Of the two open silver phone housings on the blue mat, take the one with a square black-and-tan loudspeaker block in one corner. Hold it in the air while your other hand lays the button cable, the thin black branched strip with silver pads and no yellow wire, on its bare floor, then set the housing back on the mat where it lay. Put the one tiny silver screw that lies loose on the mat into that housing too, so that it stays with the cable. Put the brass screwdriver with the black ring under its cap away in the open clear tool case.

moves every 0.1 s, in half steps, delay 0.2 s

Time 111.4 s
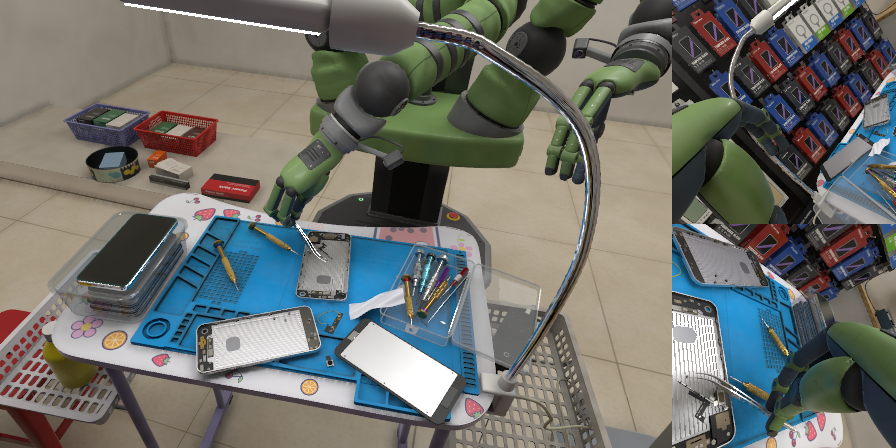C538 R485611391473593526425497434001t515531646i524548644m506546644e576540468 L577572366476588460565546561105t515519643i523399644m506399644e642476468

R494476501
R496482501
Rm500499499
hold
hold
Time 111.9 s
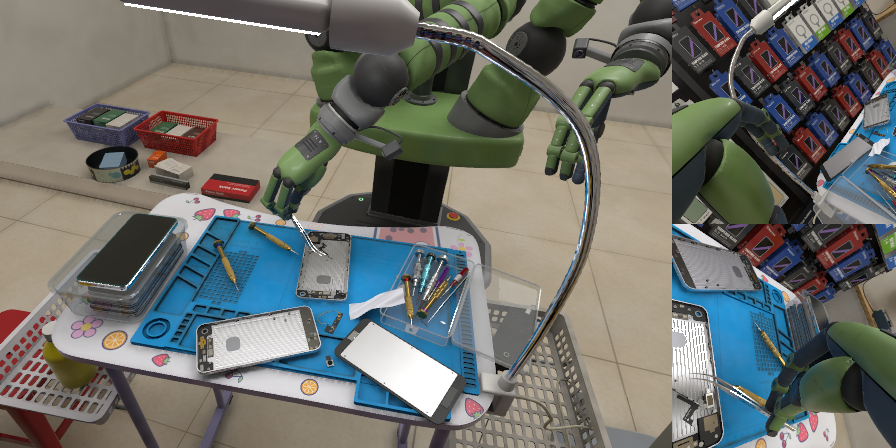C538 R484607391473593526425497434001t515531646i524548644m506546644e576538468 L577572366476588460565546561105t515519643i523399644m506399644e642476468

hold
R491490506t501504500i500498499m500498499
R480482512
R459470521498504498500
R441464529495508497500t500505500e475464489
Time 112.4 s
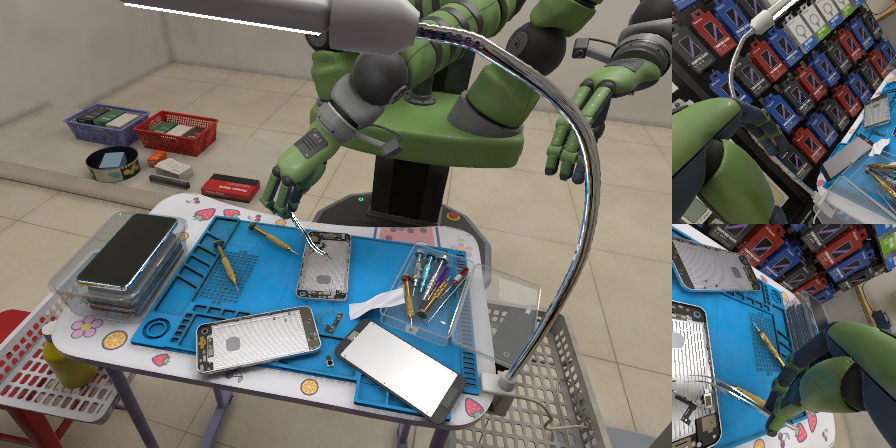C538 R483606391473593526425497434001t515531646i524548644m507546644e575537468 L577572366476588460565546561105t515519643i523399644m506399644e642476468

R420470536490518492500e464460477
R404482539487526488500e454460467
R394498541483534485500e441460455
R386508543480538484500e434462449
R385514545478542482500e425462445
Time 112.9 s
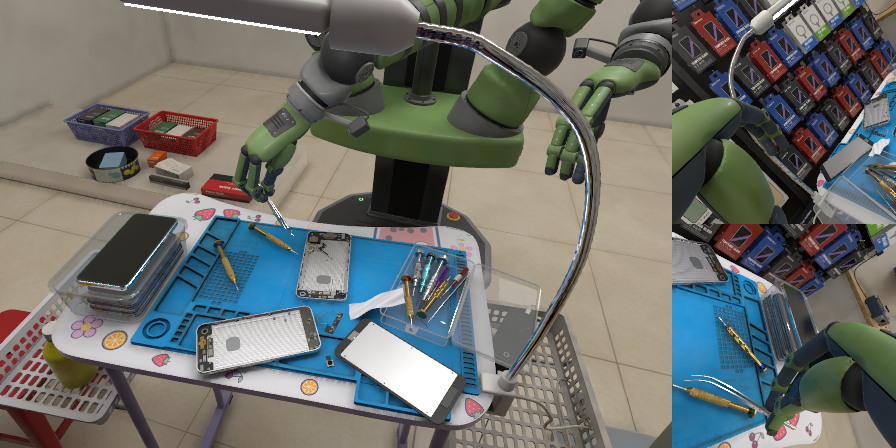C538 R470602397480595523418497442000t515532646i524548644m507546644e569530464 L577572366475588460565546561105t515519643i523399644m506399644e642476469

R385518545475542481500e418462444
R385520545475544481500
R387520545476542483500
R389522544478542482500
R395526543478538484500
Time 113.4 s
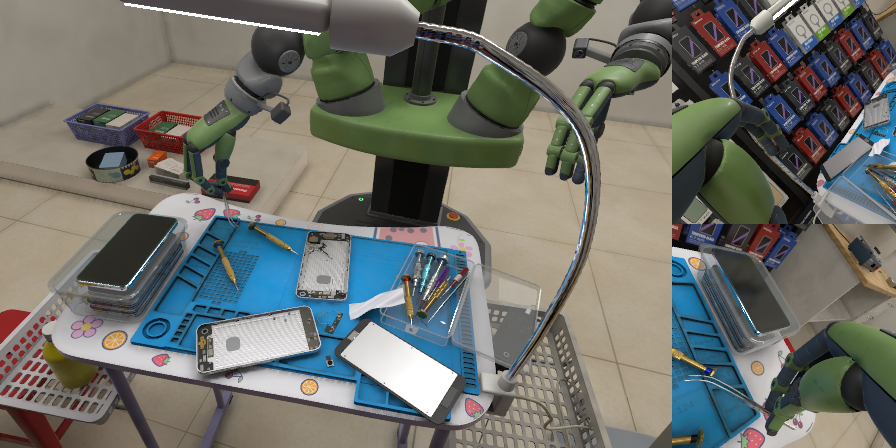C538 R450605404497599512406501466000t515532646i524548644m507546644e554522454 L577572366475588460565546561105t515519643i523399644m506399644e642476469

R406536537483530487500
R421544531488520492500
R440548523493512495500e430494468
R455548518
R470542511
